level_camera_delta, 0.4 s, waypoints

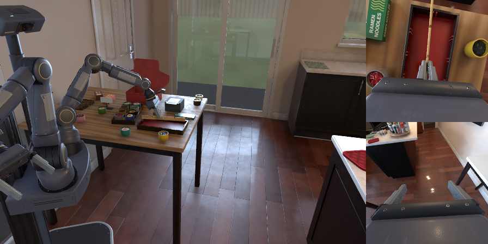R -413 480 608, 83 50 -25, -29 0 -96, 110. L -138 685 1532, 38 92 -6, -17 0 -99, 4. Base. Camera 758, 1 43 90, 100 -2 0

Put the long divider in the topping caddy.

R500500500500500500500 L501505498500508500496 B500500500
